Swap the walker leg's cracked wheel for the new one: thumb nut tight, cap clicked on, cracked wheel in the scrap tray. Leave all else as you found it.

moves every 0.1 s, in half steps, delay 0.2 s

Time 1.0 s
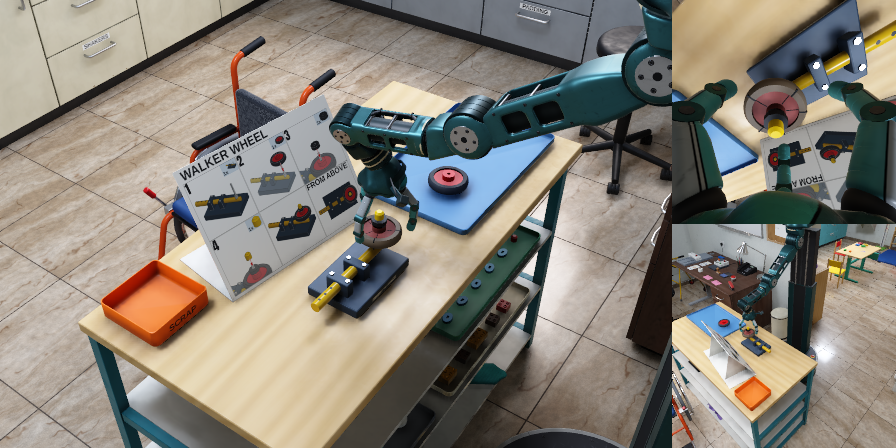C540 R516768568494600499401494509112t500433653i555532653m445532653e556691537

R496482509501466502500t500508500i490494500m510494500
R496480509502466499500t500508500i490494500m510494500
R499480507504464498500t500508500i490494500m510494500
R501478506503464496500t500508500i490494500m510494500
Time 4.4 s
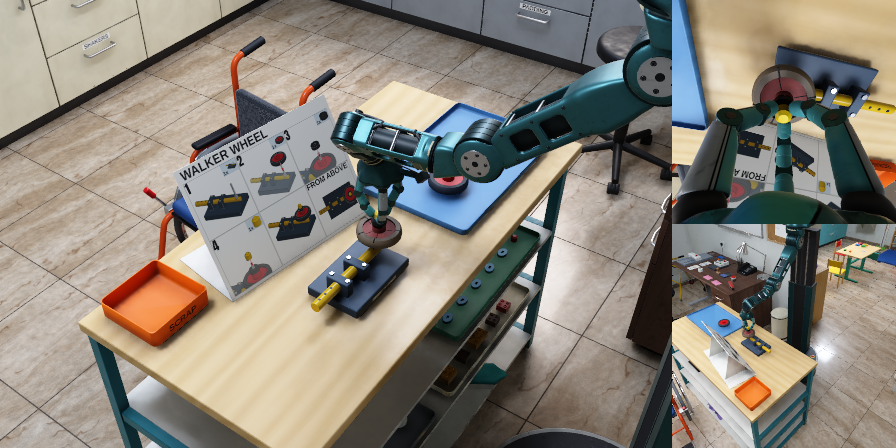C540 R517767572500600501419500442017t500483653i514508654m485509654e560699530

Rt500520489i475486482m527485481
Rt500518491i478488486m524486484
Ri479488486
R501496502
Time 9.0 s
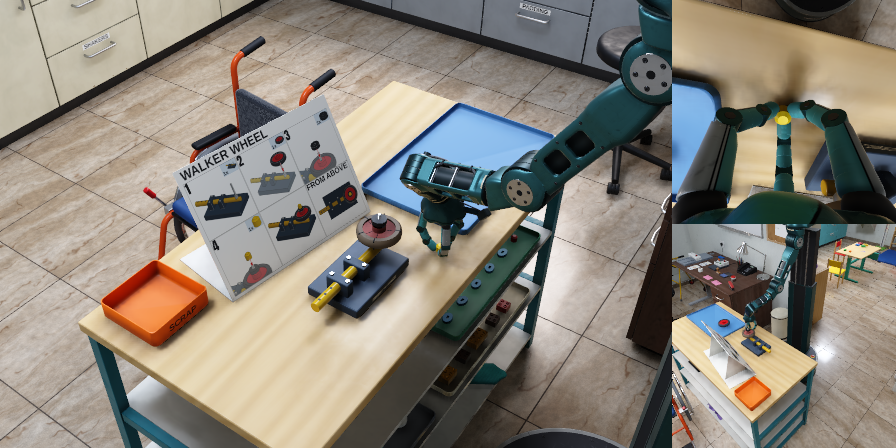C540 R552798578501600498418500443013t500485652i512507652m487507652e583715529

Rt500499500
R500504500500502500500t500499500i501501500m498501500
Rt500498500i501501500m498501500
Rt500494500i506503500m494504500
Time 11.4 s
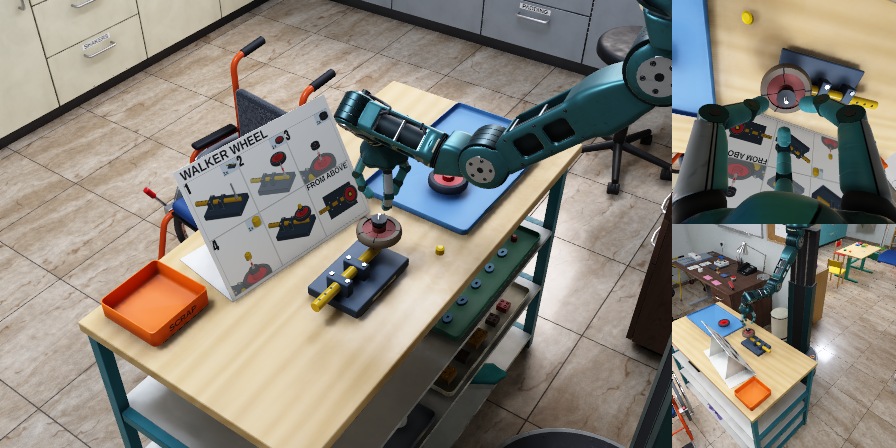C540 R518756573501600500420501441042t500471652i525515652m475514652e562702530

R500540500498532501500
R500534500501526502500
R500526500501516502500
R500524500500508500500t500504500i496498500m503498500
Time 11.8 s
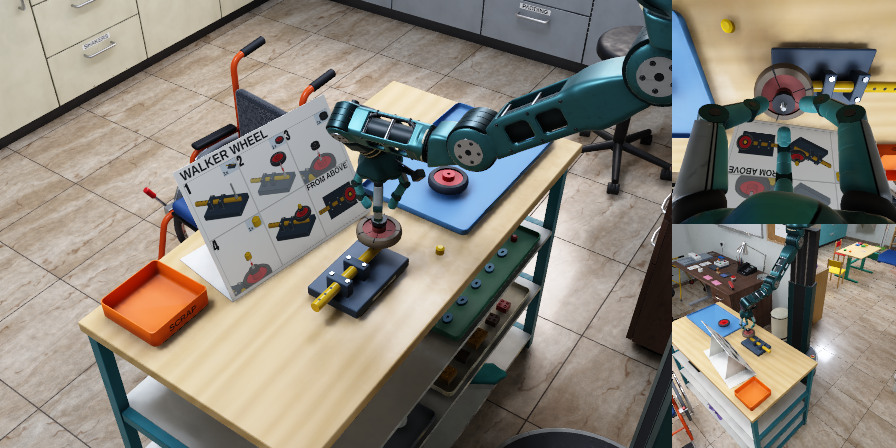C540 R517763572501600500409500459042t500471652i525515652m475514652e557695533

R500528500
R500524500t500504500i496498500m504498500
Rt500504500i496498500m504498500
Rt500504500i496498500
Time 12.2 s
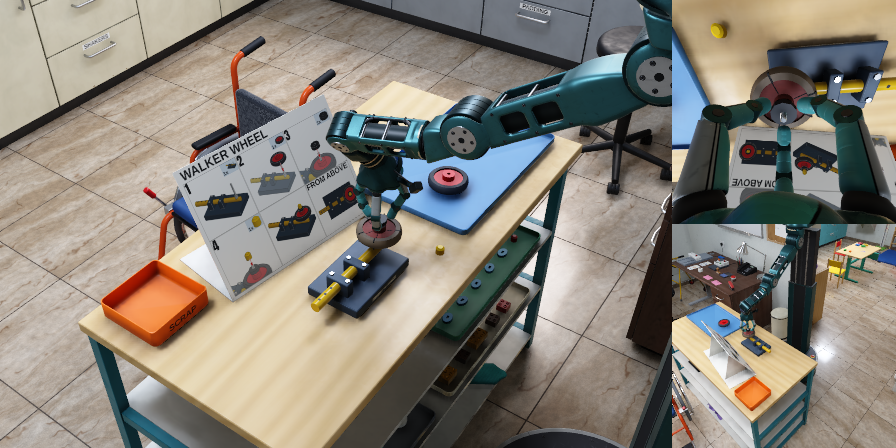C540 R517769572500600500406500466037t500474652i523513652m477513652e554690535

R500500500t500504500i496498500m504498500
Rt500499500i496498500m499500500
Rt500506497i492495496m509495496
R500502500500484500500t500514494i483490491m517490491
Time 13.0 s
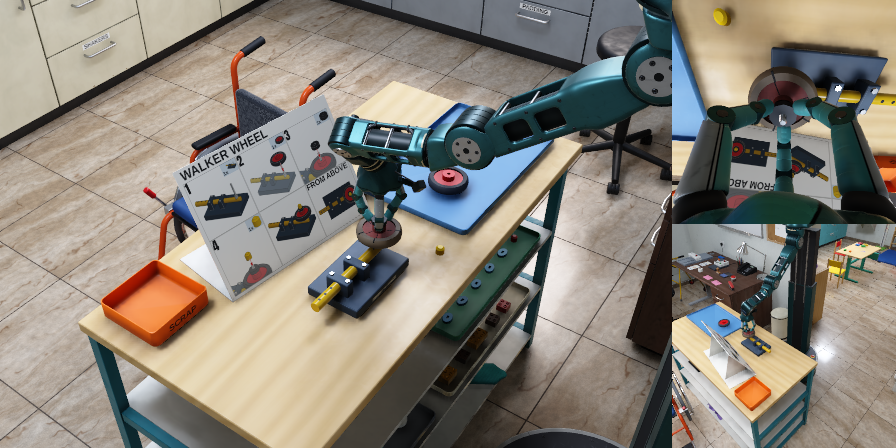C540 R517771572500600500415500447026t500477652i518510652m482510651e556694533

R501500502501392502500t500520490i479487486m520488488
R501500502501390502500i479487487m520488488
R502498504503414501500t500510496i489493495m510494495
R499498503503460501500t500499500i500500501m500500501
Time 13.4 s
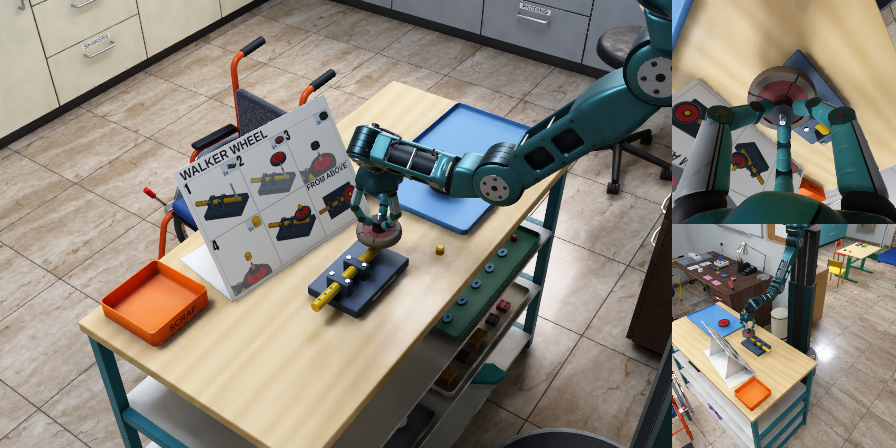C540 R517771572500600499463500407026t500477652i517510652m482510651e568708525

R499500503500504500500i501501500m499500500
R499500503498536501500t500499500i501501500m499501500
R499500503500540500500t500498500i501501499m499501499
R501500502500522500500t500497500i502501499m499501499
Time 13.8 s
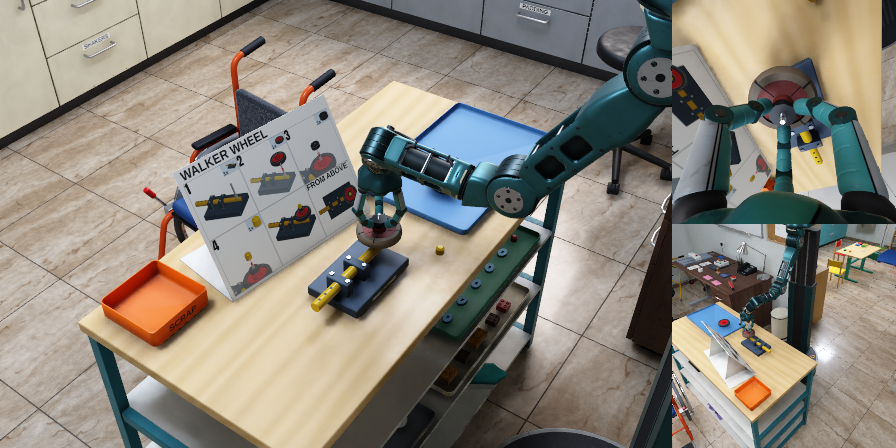C540 R517771572500600500494500400030t500475652i519511653m480511652e574713523

R500500500500508500500t500494500i507504500m494503500
R502500499i508505500
Ri506503500m495503501
Ri502501500
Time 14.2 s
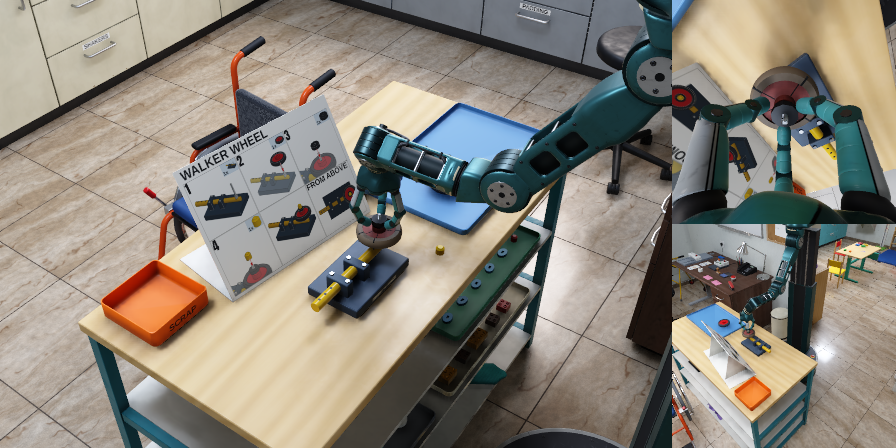C540 R517771573500600501479500402039t500471652i524514652m477513652e571711524

R492500502
R478502505
R479500511
R499500519
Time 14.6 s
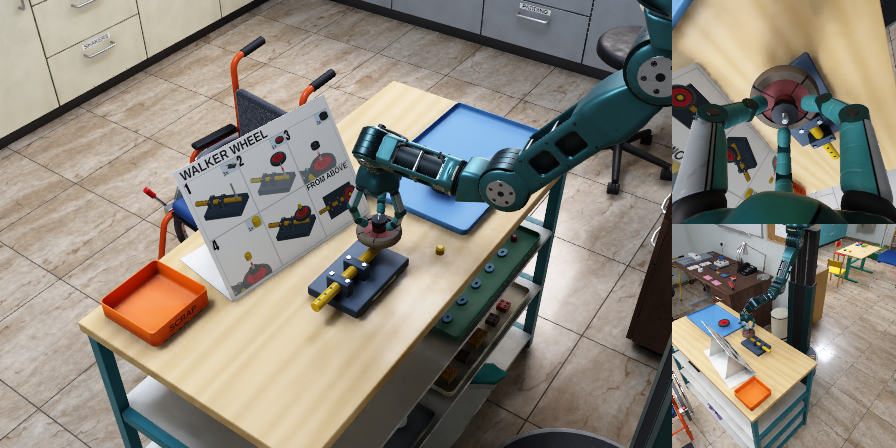C540 R516771573500600500479500402046t500469652i528516652m473515652e571710524

R510500527
R509500534i495497499
R512500530
R530500513i493496499
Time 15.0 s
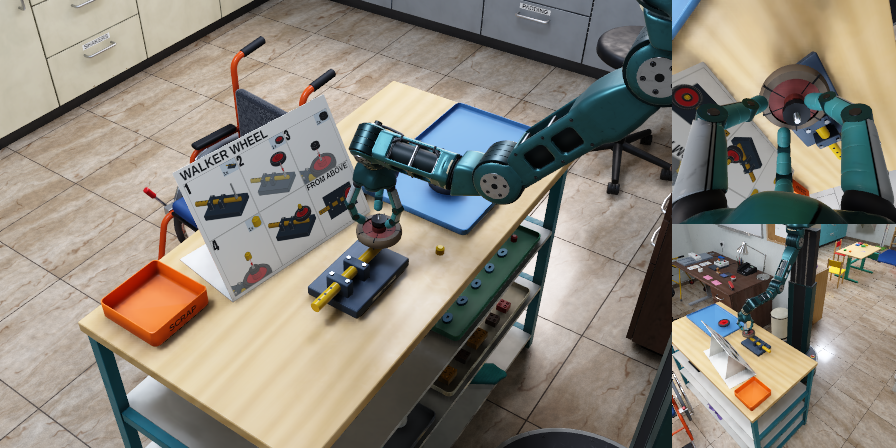C540 R515771577500600500479500402049t500469652i532518653m473515652e568708527

R535500493i493496498
R516500475i499499500
R500498466i501501500
R504500461
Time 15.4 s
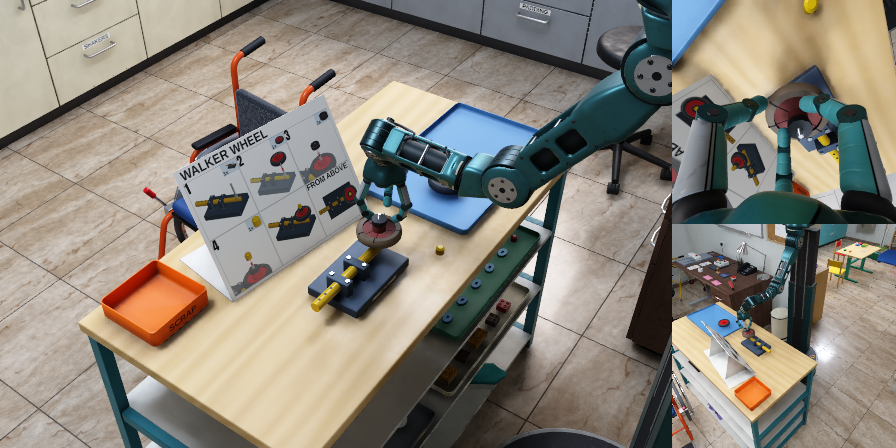C540 R520771579499600501478501402045t500469652i525515652m472516653e573711527

R515502465
R526502472m504497499
R521500475m505497498
R496500468m507496498
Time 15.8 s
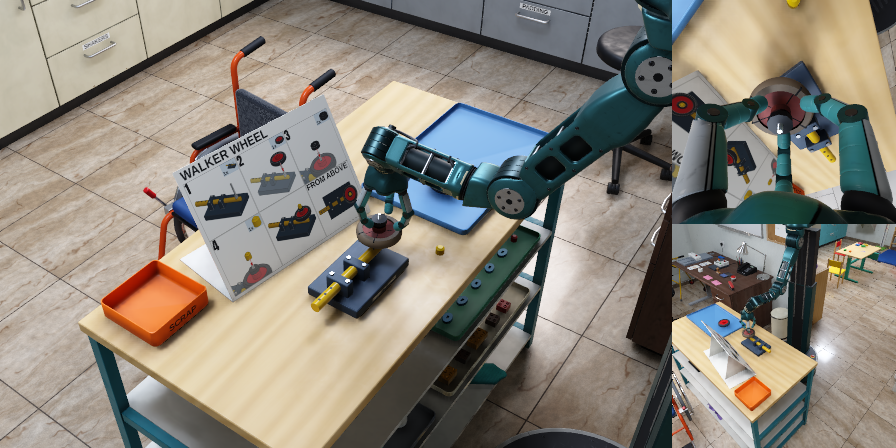C540 R521771571499600501478501402049t500469652i527515652m469518653e575713523

R475500475
R472502499m501500500
R473500517m499501501
R463500516m498501501
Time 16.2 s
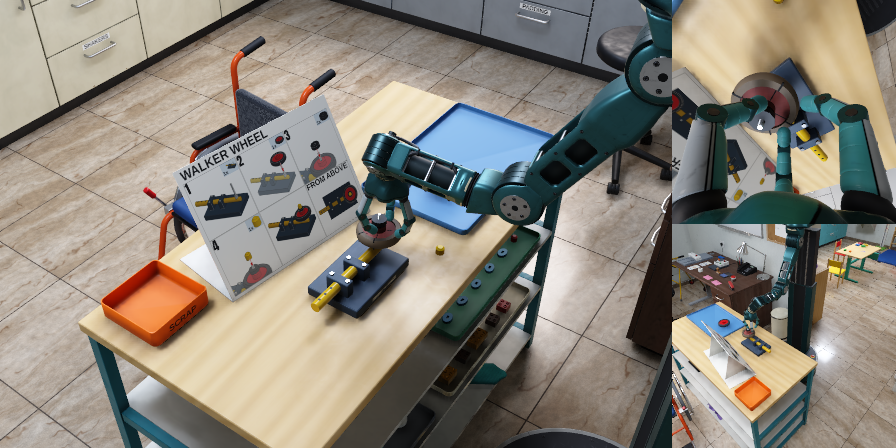C540 R520771566500600501478501402045t500468653i527516652m475515652e576714520

R460500506
R461500491t500504499
R467500493t500505499
R476500518t500506499
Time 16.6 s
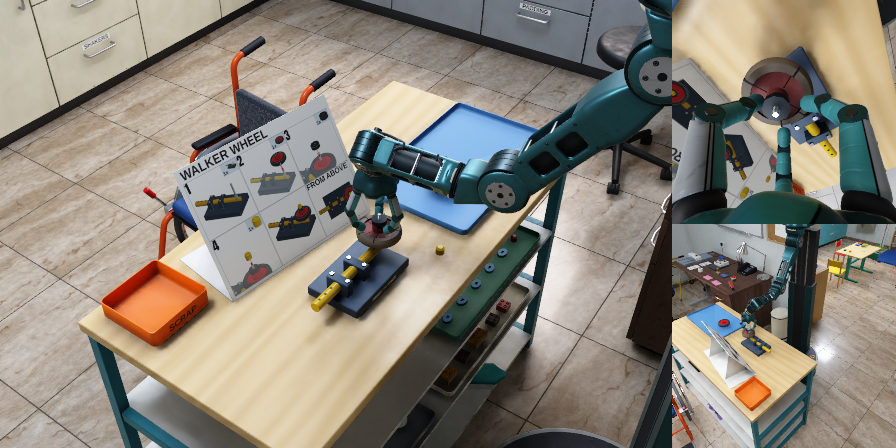C540 R514771569500600501478501402048t500465653i527516652m473515653e570710523

R490498533t500505499
R513498525t500501500
R529500516t500499500
R532500521t500498500
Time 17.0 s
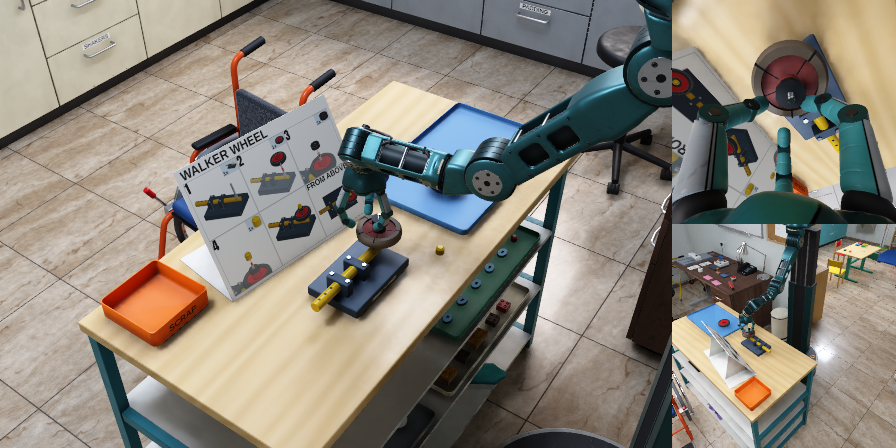C540 R510771572500600500479500402045t500471652i527516652m473515653e565705526

R523500531
R512500539i496498499
R513500532i494497499
R529500512i493496499
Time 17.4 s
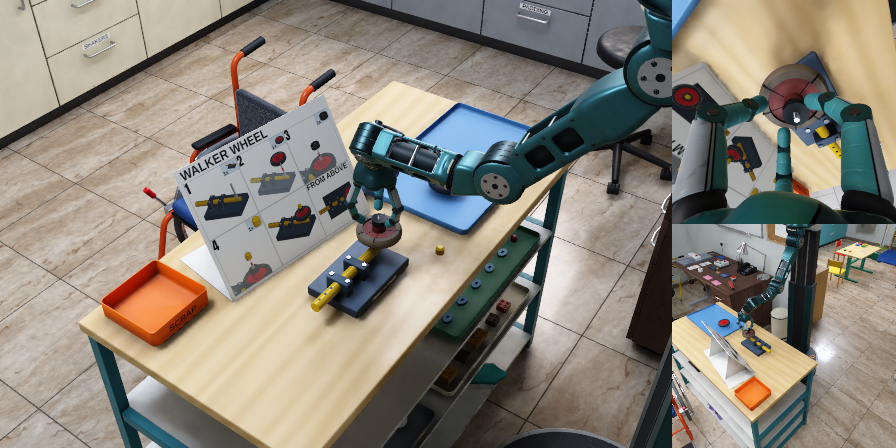C540 R515771576500600500478500402049t500469652i531518653m473515653e568708527

R533500489i494496499
R515500474i499500500
R500498466i501501500
R504502461i502501500m502499499
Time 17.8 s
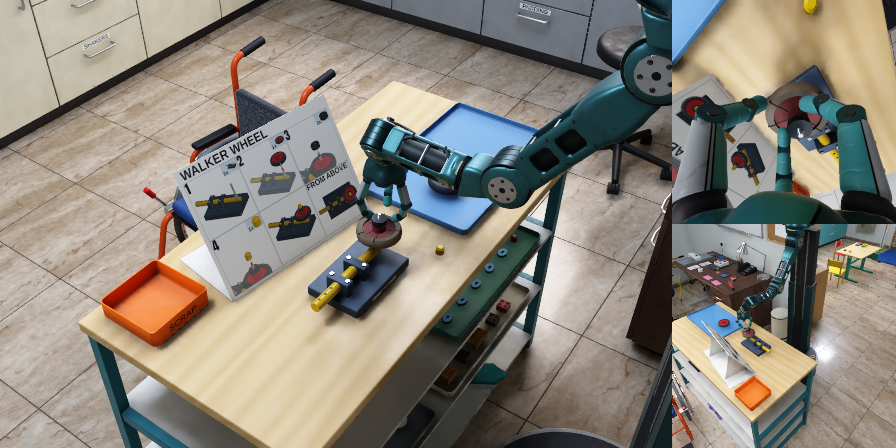C540 R520770578499600501478501402045t500469652i525514652m472516653e573711527

R514502467
R527500474m505497498
R521500475
R496500468m507496498
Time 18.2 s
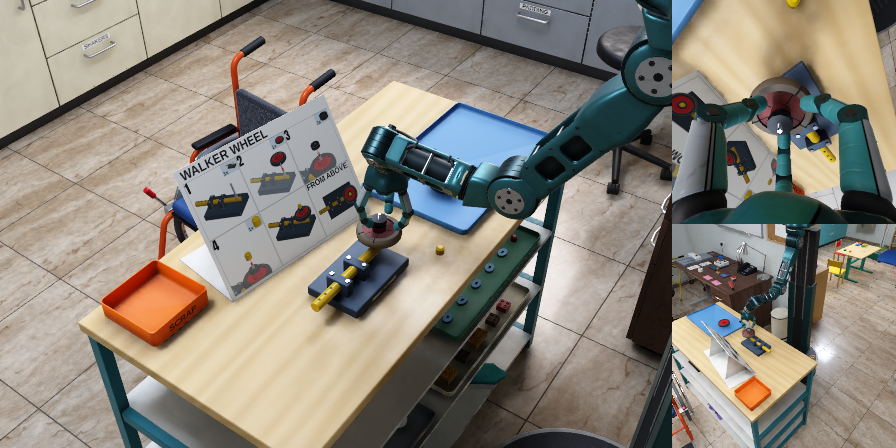C540 R521770572499600501478501402049t500469652i527515652m469518653e575713523

R475500475m506496498
R472500499m501500500
R473500517m499501501
R464500517m498501501
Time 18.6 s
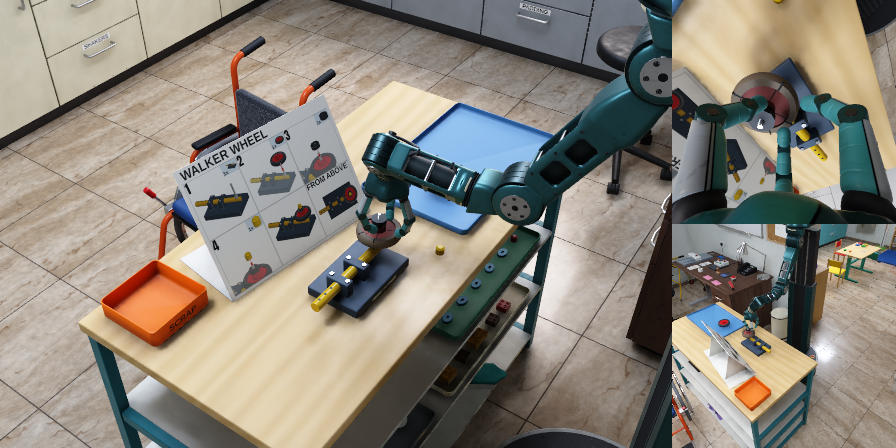C540 R520770566500600501478501402045t500468652i527515652m475514651e576714520

R460500506t500503500
R460500490
R469500489t500505499
R481500503t500507498
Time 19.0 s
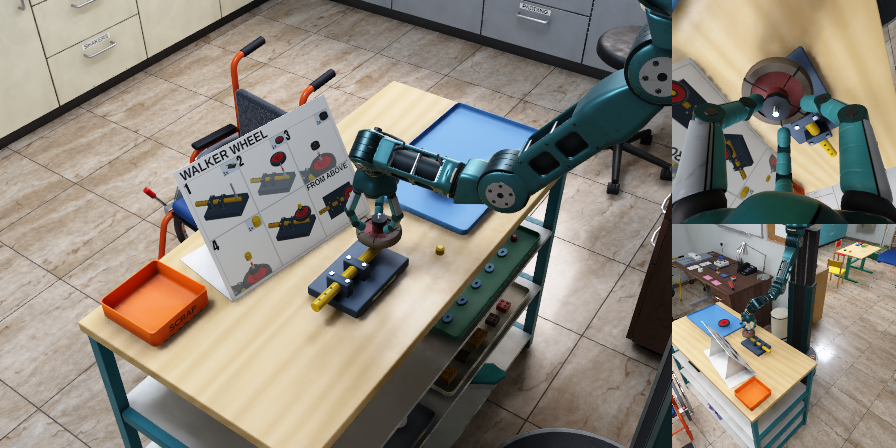C540 R514770569500600501478501402048t500465653i527515652m474515652e570710523

R491498512
Rt500502499
R498500505t500499500
Rt500498501
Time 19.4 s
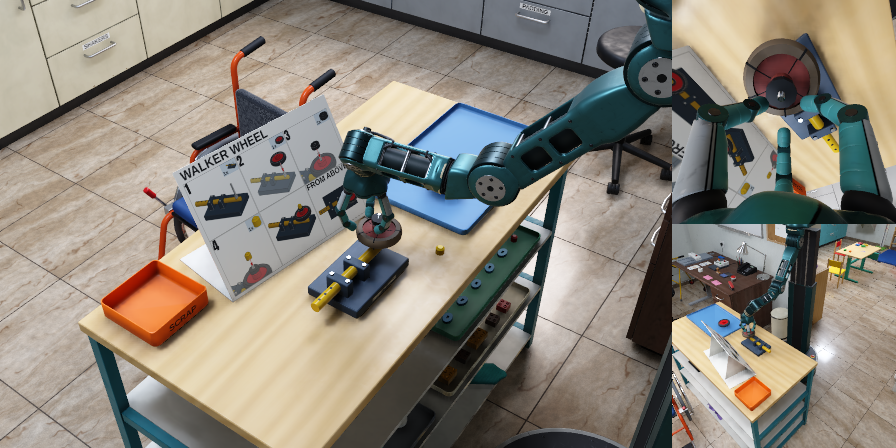C540 R510770570500600501479501402044t500471652i527515652m473515652e566707524

R500500500
R497500504
R494500515
R502498520
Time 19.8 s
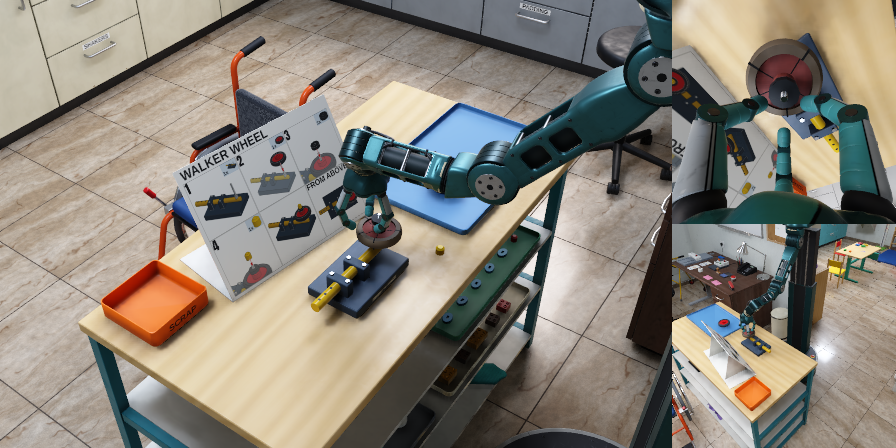C540 R510770570500600500479500402045t500469653i527515652m473515652e565706524

R519500515
R530500513
R532500521
R523500531
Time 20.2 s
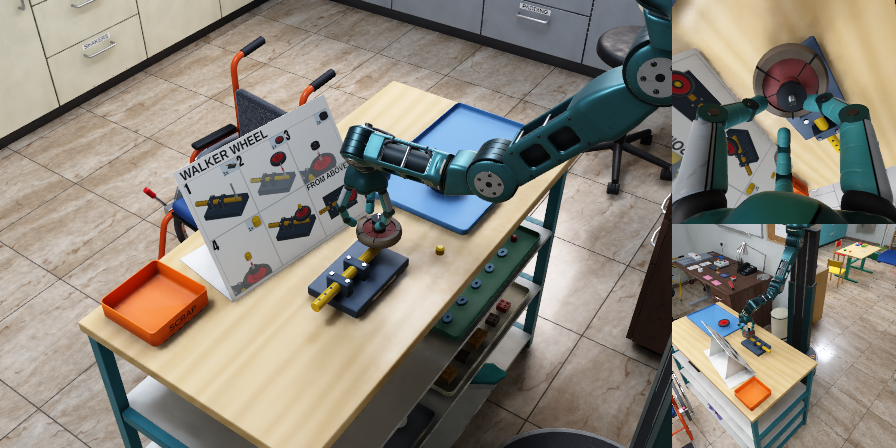C540 R511770573500600500478500402047t500469653i529517653m473515652e566706526

R512500539i496498499
R513500532i494497499
R529500512i493496499
R533500489
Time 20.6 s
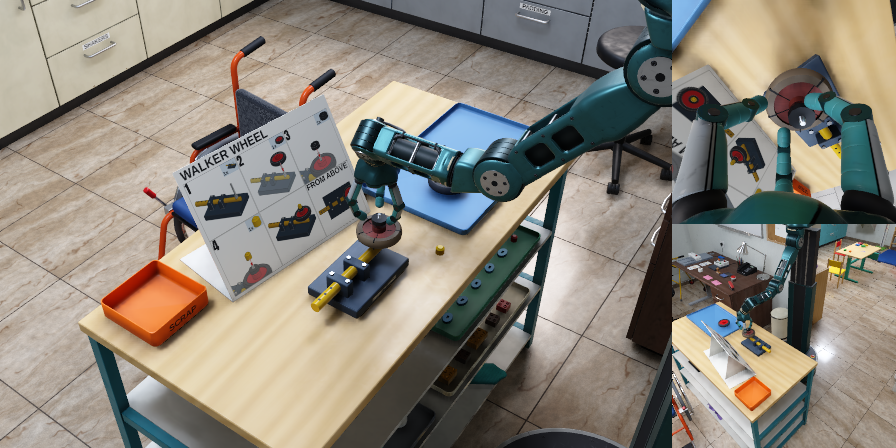C540 R516770579500600500478500402049t500469653i531518653m473515652e568707528

R515500474i499500500
R500498466i501501500
R504502461i502501500
R515502465
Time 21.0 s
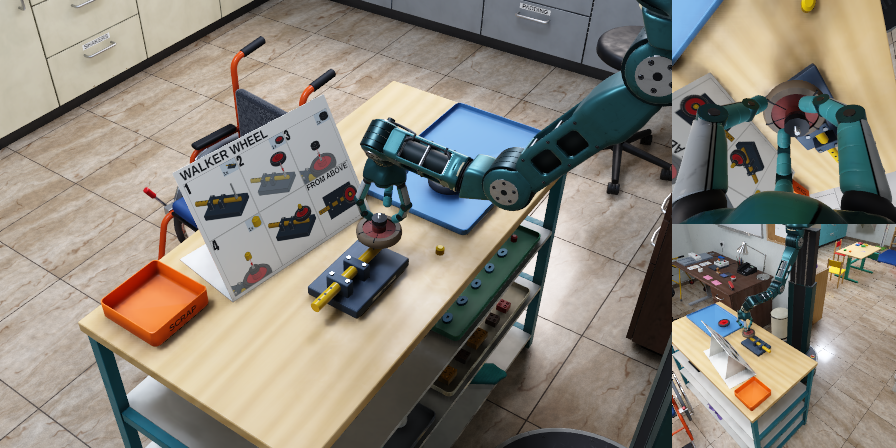C540 R520770577499600501478501402046t500469653i525515652m471517653e573711526

R527500474m504497499
R521500475m505497499
R496500468m507496498
R475500475
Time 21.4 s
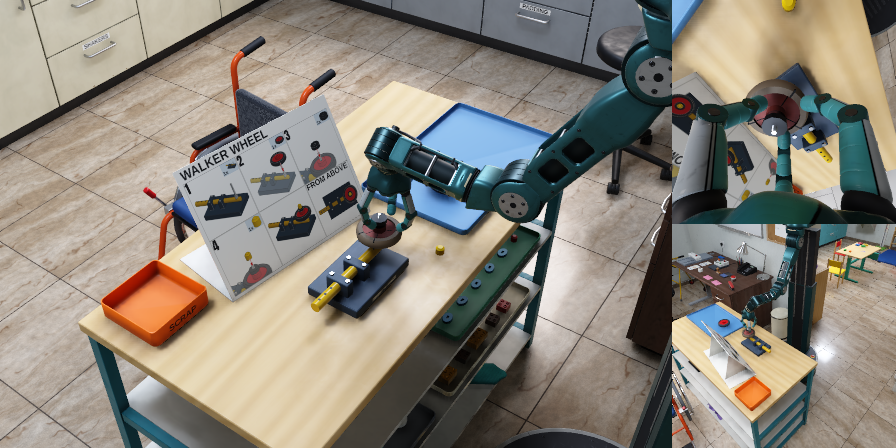C540 R523770570500600501478501402049t500469653i527516652m469518653e577714522

R470500500m501500500
R471500518m499501501
R464500517m498501501
R462500505
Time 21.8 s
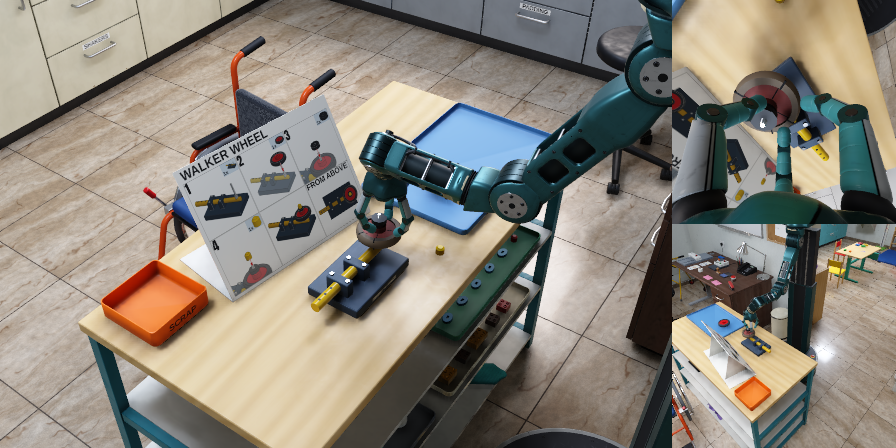C540 R519770568501600501478501402046t500467653i527516652m475515652e575714520

R460500490t500504499
R467500493
R476500518t500506498
R491498534t500505498
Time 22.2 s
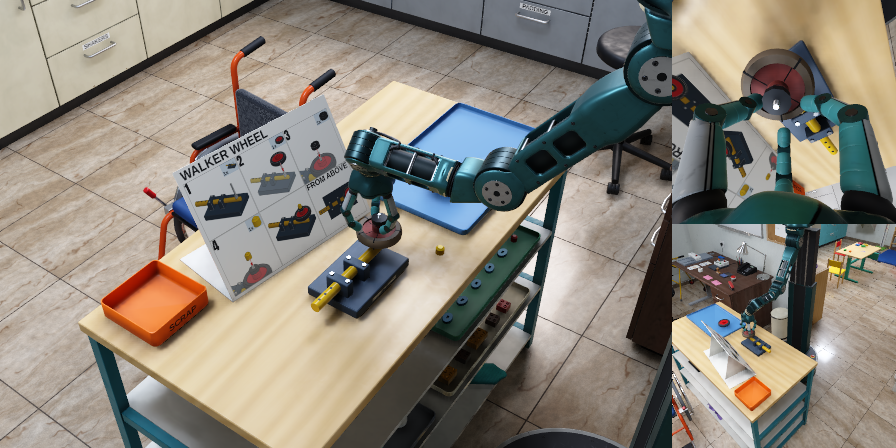C540 R513770569500600501478501402048t500465654i527516652m473515653e568709523

R514498526t500501500
R529500516t500499501
R532500521t500498501
R523500531
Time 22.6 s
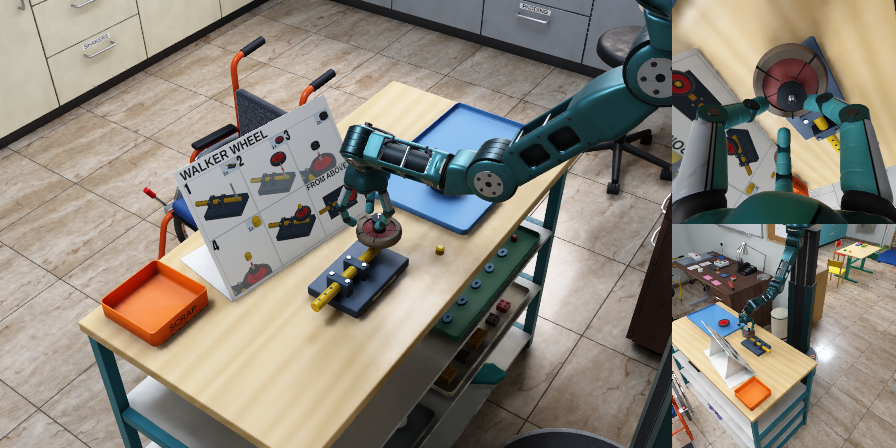C540 R511770573500600500479500402046t500470652i529517653m473515653e565706526

R511500537i495497499
R512500530
R529500512i493496499
R534500491i494496499
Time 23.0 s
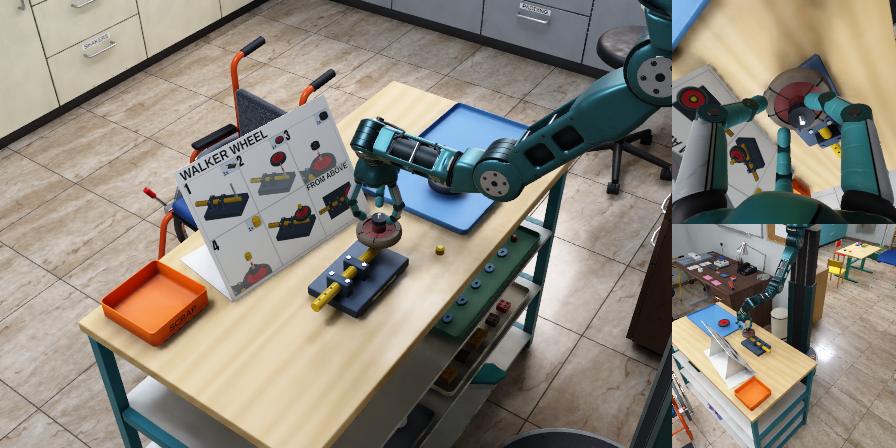C540 R516770579500600500478500402049t500469653i531518653m473515653e568707528

R516500475i499499500
R500498466i501501500
R504500461m502499499
R515500465i502501500
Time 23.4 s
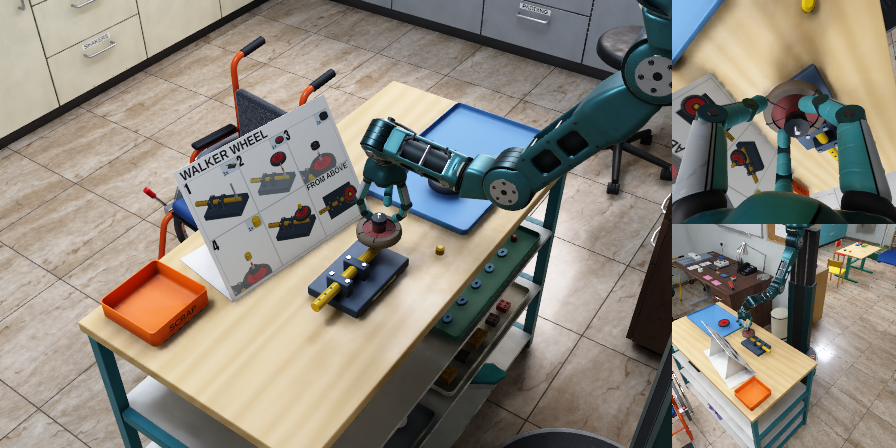C540 R520770577499600501478501402046t500469653i525514652m470517654e573711526

R526500472m505497498
R524502478
R506502481m507496498
R492500486m507496498
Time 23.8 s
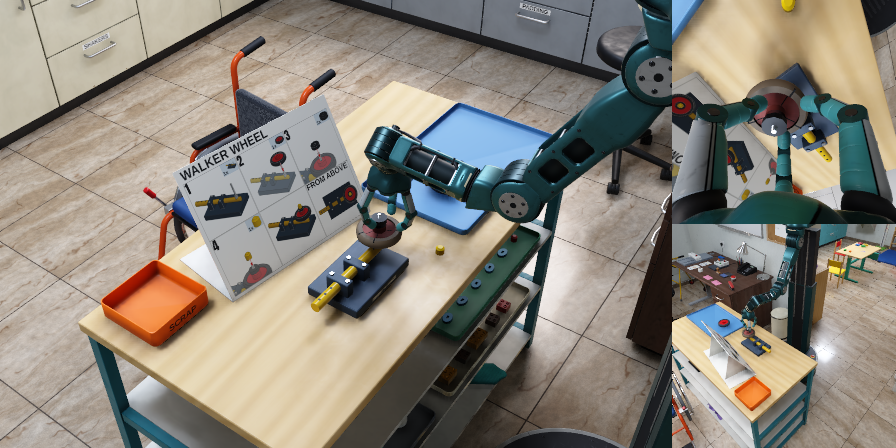C540 R523770570500600501478501402049t500469653i527516652m469518653e577714521

R492500493m502499500
Rm499501501
R499500498
hold
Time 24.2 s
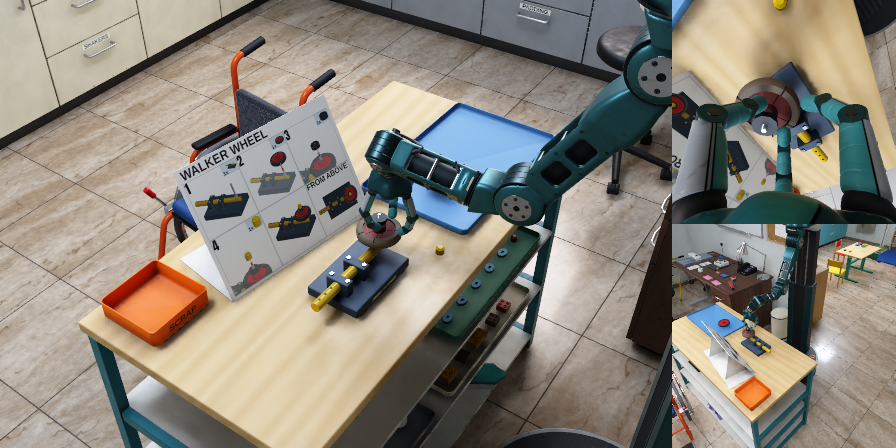C540 R522770568500600501478501402044t500469653i527516652m475514651e577715520

Rm499501500
R500500500
R492500493
R483500486
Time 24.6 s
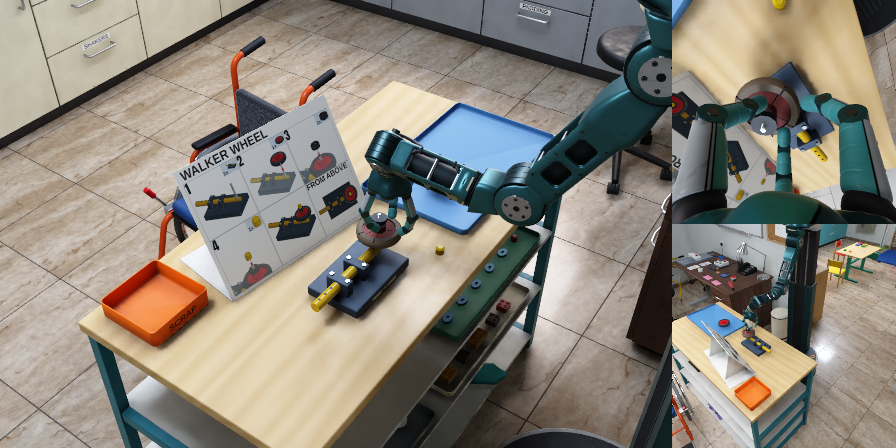C540 R522770568500600500479500402045t500469653i527516652m474515653e577715520

R480500497
R479500516
R468498520
R461500512
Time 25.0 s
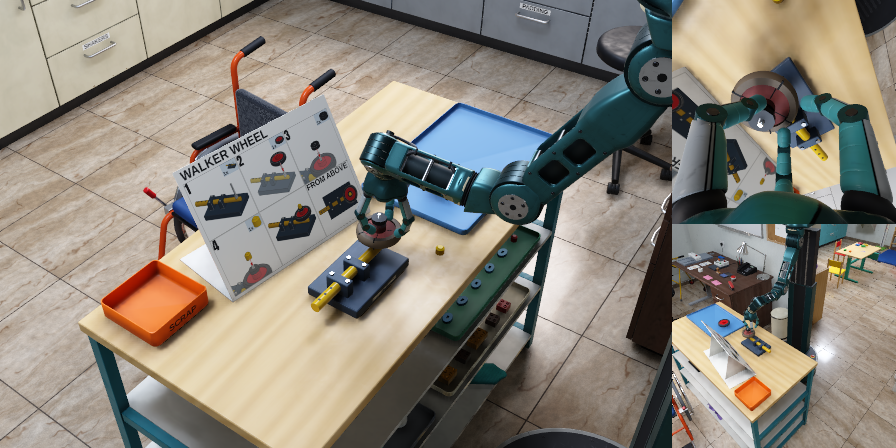C540 R520770567501600501478501402047t500467653i527516652m473516652e575714520

R461500499t500504499
R464500488
R471498505t500506498
R482498530t500507498
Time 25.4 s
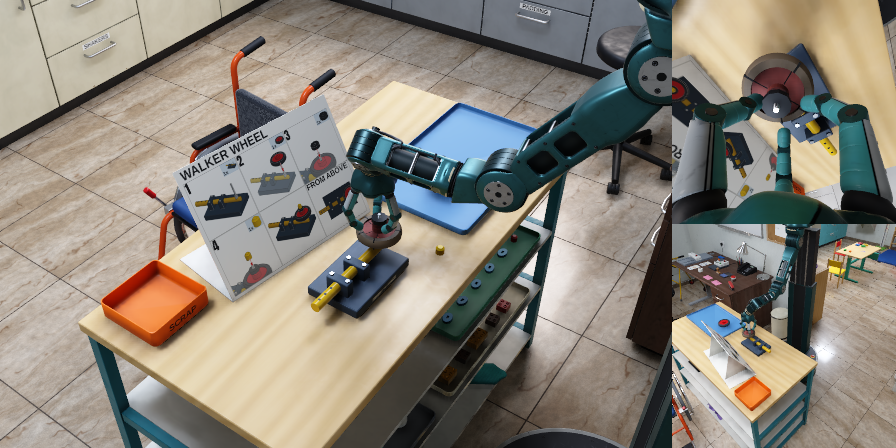C540 R514770569500600501478501402049t500465653i527516652m473516652e569710523

R504498532t500503499
R524500519t500499500
R532500517t500498501
R529500525t500498501
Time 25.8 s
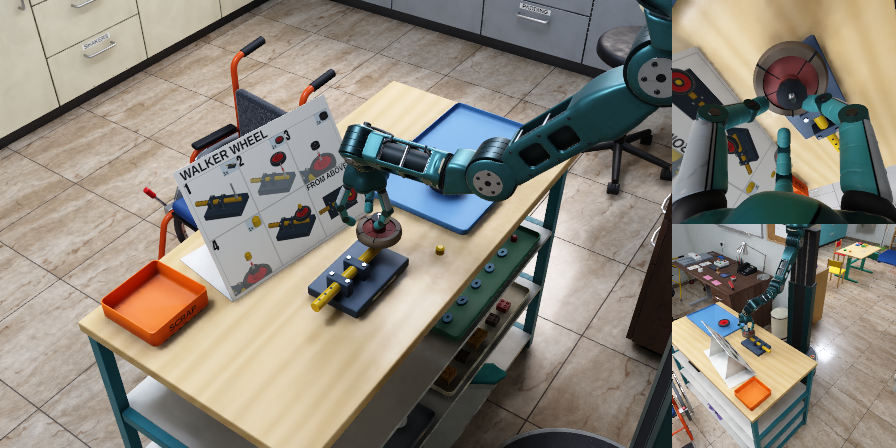C540 R510770573500600500479500402045t500471652i528516653m473516652e565705526

R519500535i496498499
R509500538i495497499
R519500522i494496499
R534500500i493496499
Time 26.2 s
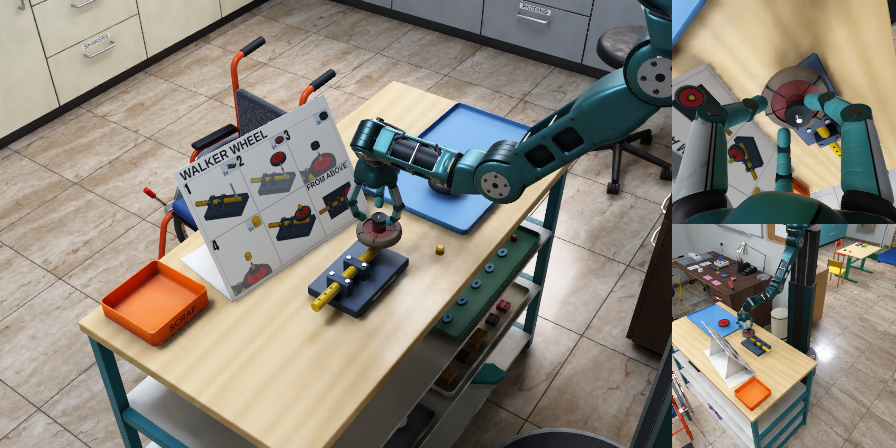C540 R516770577500600500478500402049t500469653i531518653m473516652e569708527

R527502483i498499500
R506498478i501500500
R497500474
R498502471
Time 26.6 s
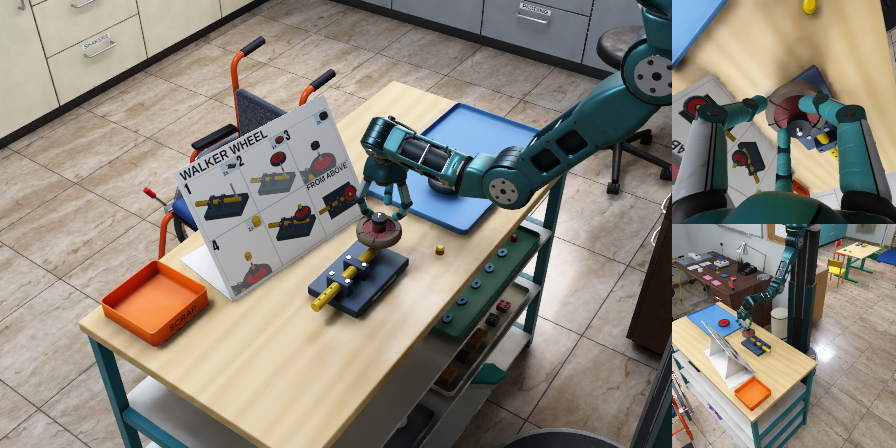C540 R520770578499600501478501402046t500469653i525515652m471517653e573711526

R505500472m504498499
R510500476
R495500487m505497499
R478500498499504498500t500503500i498499500m503498499
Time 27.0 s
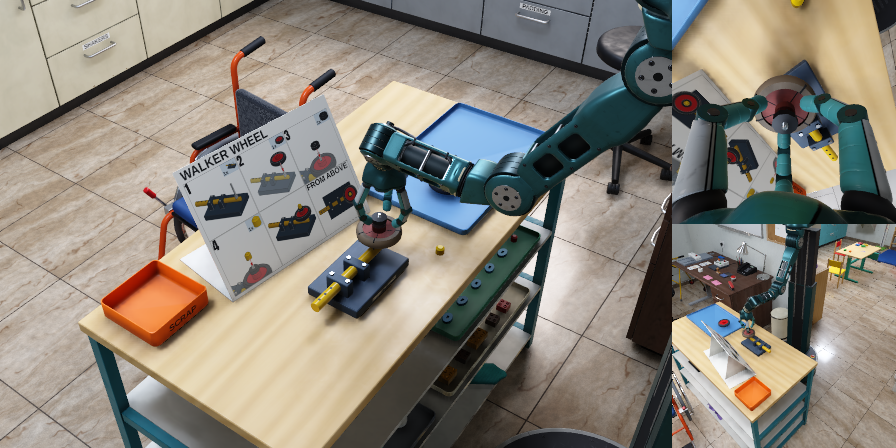C540 R520770573499600501478501402048t500469653i527515652m470517653e574712524

R479500502499538498500t500505500i496497500m501500499
R490500503500572500500t500505500
R496500502500558500500t500505500i496497500m498501500
R501498502500524500500t500505500i496497500
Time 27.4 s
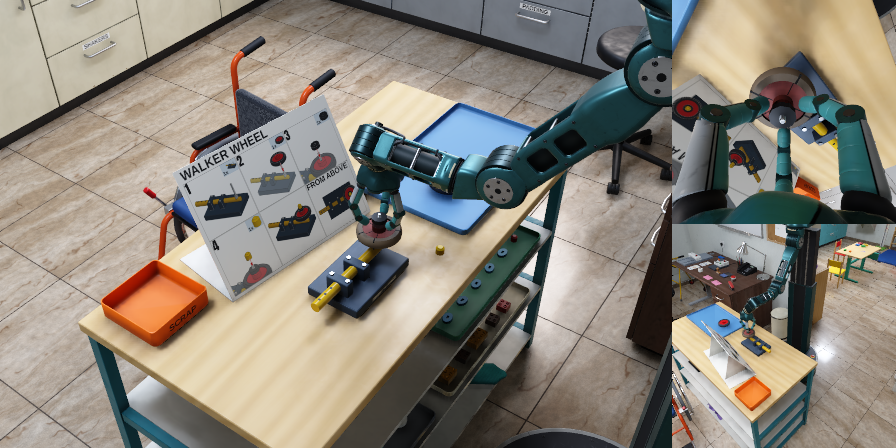C540 R517770572500600500467500406042t500471653i525515652m473515652e569709525

R502498499t500505500i496497500
Rt500505500i496497500
R500498500500494500500t500502499i497499499m502499500
R498500501500464500500t500506497i493496496m507496498
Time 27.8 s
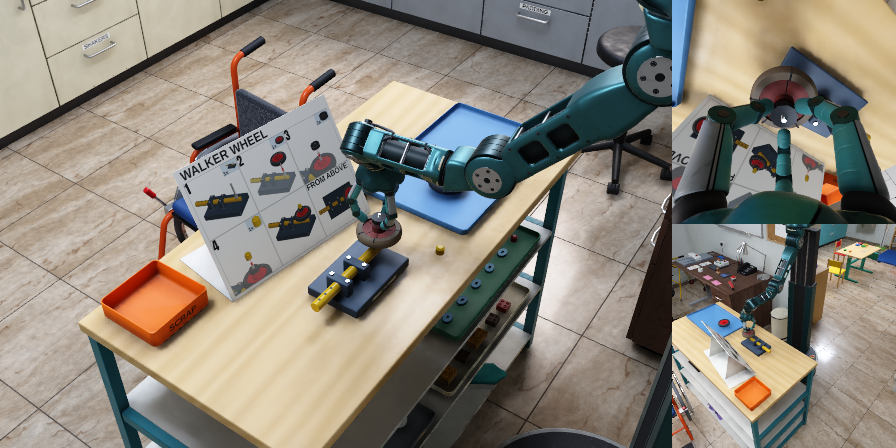C540 R517770572500600500443500418036t500477653i520512653m472516652e565705527

R497500499500430500500t500510495i488493494m512493496
R500498500500412500500t500509496i489493494
R500496500501406502500t500510496i488493494
R500496500501406502500t500512495i486492493m507496497
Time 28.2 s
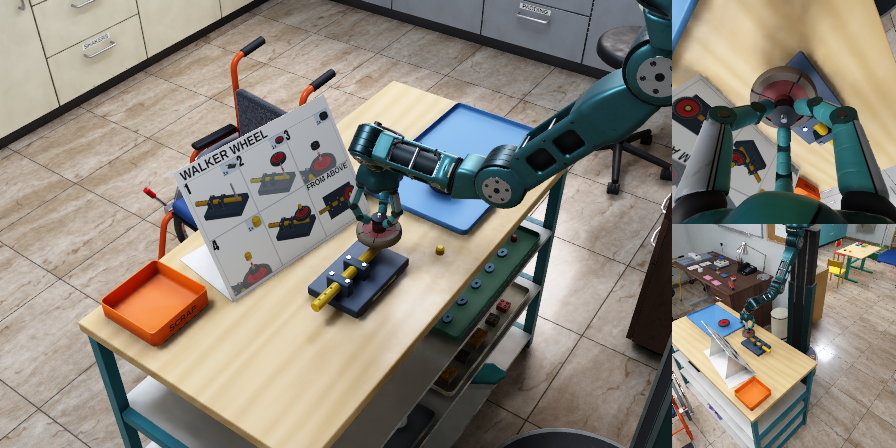C540 R517770572501600500475500403028t500478652i519511652m479512650e569709525

R500498500500408500500t500514494i484491492m509495496
R500500500500408500500t500515493i482489490m511493495
R500500500501412502500t500517492i480488489m513492494
R500498500501442502500t500519490i478487486m515491492
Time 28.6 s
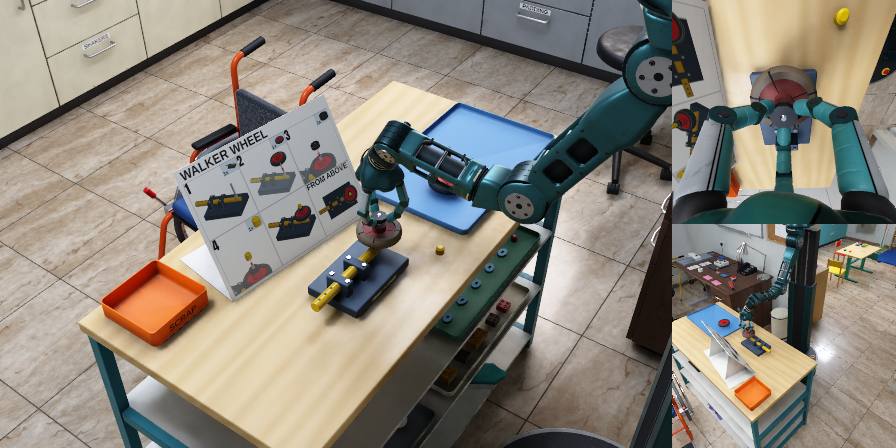C540 R517769572500600500544500410027t500479652i519511652m480512650e579716522

Ri478487487
Rt500517492i481488489m512492494
Rt500513494i485491492m508495496
Ri485491492
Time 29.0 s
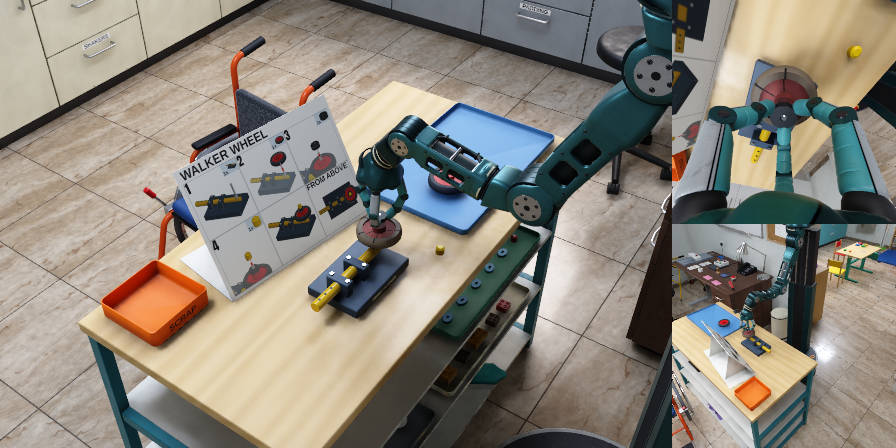C540 R517769573500600501572501430026t500479652i518510652m480511649e584717522

Ri485490492
R500496500t500515493i483489490m511493495
R500488500t500516493i482488490m512493495
R500478500i482488490
R500474500i482488490
R499470498t500516492i482488490m512492494
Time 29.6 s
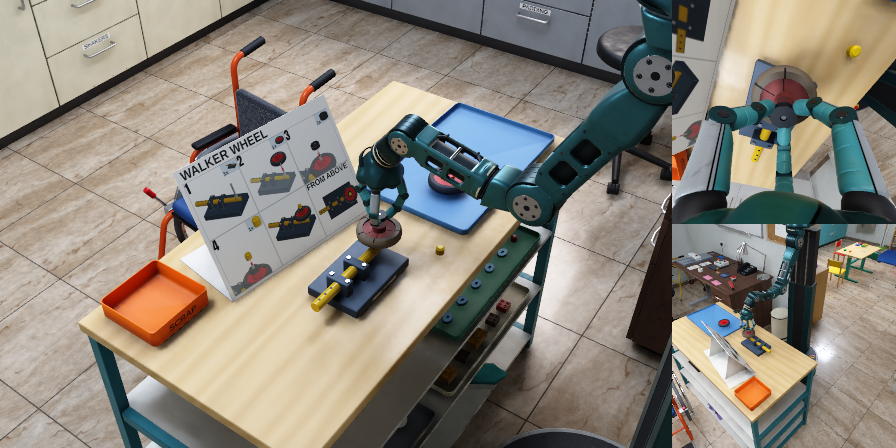C540 R517768573499600500571501430027t500479652i518511652m480511649e584717522

R501466497499502498500i482488490m512492494
R502462495499506498500i482488490m512492494
R504462486500510500500i482488490m512492494
R511476474500516500500i482488490m512492494
